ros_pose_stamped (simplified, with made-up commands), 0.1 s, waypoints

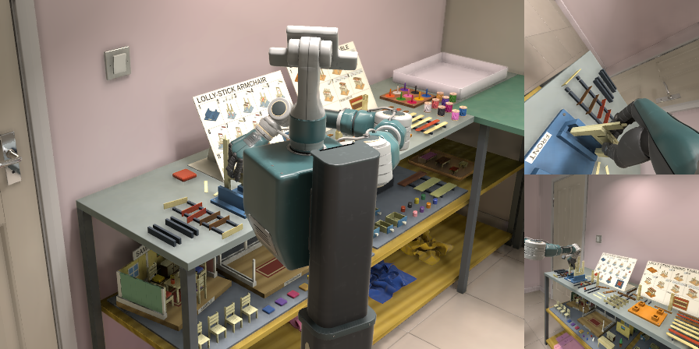R 588 -101 103, 34 17 -93, -29 96 7, 4, tips 14 35 124, 22 54 126, 6 55 125, -10 43 56, -22 42 51. Base. Camera -1165 732 1037, 80 -42 -43, -46 -89 1
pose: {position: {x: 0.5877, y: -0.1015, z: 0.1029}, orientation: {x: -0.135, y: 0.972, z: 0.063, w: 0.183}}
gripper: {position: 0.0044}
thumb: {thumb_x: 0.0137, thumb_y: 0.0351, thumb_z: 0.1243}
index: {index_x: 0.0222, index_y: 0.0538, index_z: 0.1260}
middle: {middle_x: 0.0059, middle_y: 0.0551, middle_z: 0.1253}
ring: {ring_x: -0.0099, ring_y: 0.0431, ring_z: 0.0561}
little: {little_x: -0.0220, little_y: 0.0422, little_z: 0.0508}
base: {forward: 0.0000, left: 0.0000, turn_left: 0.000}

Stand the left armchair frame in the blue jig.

pose: {position: {x: 0.5899, y: -0.0964, z: 0.0975}, orientation: {x: -0.135, y: 0.975, z: 0.074, w: 0.158}}
gripper: {position: 0.0000}
thumb: {thumb_x: 0.0180, thumb_y: 0.0606, thumb_z: 0.1138}
index: {index_x: 0.0199, index_y: 0.0387, index_z: 0.1196}
middle: {middle_x: 0.0060, middle_y: 0.0457, middle_z: 0.1208}
ring: {ring_x: -0.0100, ring_y: 0.0434, ring_z: 0.0561}
little: {little_x: -0.0216, little_y: 0.0422, little_z: 0.0507}
base: {forward: -0.0002, left: -0.0005, turn_left: 0.000}
